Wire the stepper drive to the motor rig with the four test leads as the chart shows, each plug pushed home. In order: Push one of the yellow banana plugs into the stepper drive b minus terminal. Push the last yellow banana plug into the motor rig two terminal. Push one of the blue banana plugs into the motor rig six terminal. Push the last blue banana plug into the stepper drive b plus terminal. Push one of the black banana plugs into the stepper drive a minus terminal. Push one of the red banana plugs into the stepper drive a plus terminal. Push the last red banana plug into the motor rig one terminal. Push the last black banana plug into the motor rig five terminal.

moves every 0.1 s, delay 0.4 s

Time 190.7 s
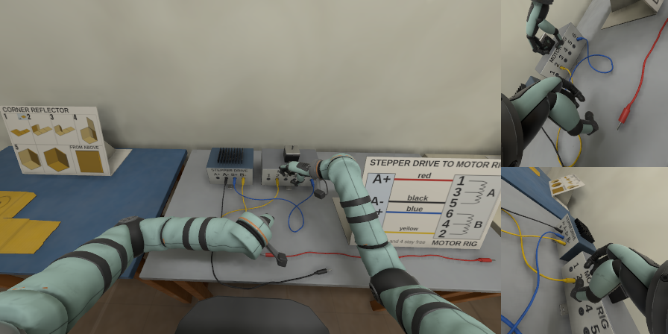C546 R536620352478596519428471562014t514521591i514558592m505537562e582614267 L513631304498600495462495408014t514479590i514442592m505463562e431601291

L501505493501493499500
L500503495501496500500
hold
hold
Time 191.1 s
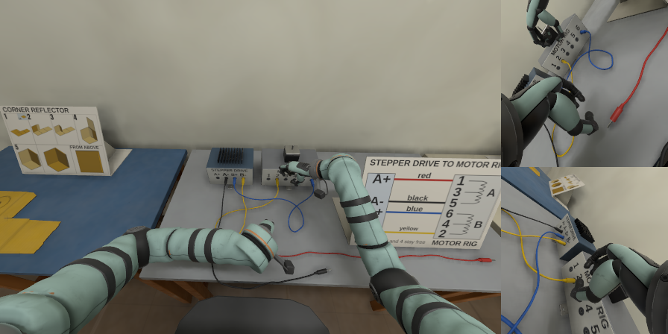C546 R536620352478596519428471562014t514521591i514558592m505537562e582614267 L514634301499600497473497404014t514479590i514442592m505463562e435606287

hold
L499501497500496500500
L500504493501493500500
L501505492501492500500
L501505492501493499500e506508490
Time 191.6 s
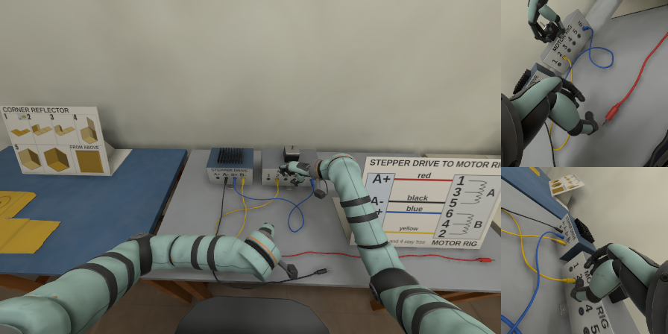C546 R536620352478596519428471562014t514521591i514558592m505537562e582614267 L514636300499600498478498402014t514479590i514442592m505463562e436608284

L500505493502493499500e505506492
L500504494501494500500
L500501496500496500500
hold
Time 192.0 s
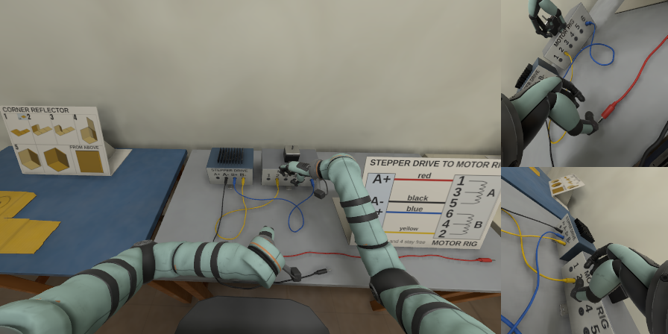C546 R536620352478596519428471562014t514521591i514558592m505537562e582614267 L514638298499600499487499401014t514479590i514442592m505463562e439612280

hold
L506506499501499500500
L511513498501498500500
L511515498
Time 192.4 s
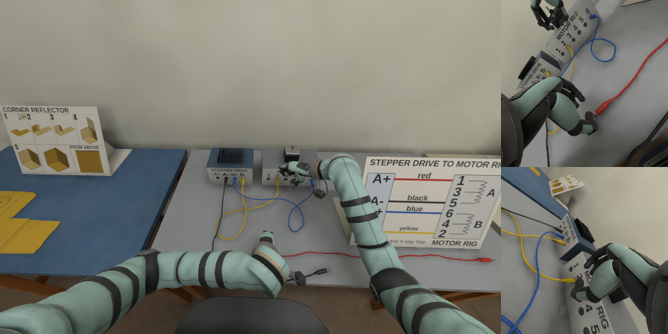C546 R536620352478596519428471562014t514521591i514558592m505537562e582614267 L514640296500600500495500400014t514479590i514442592m505463562e441615276

L508514499500499500500
L504513499
L500511499e499496506
hold
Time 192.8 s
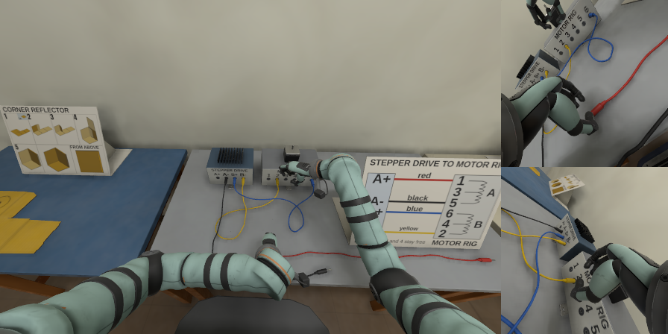C546 R536620352478596519428471562014t514521591i514558592m505537562e582614267 L517643296500600501497501400014t514479590i514442592m505463562e443615276

L499500499
hold
hold
Lt500495500i500504500
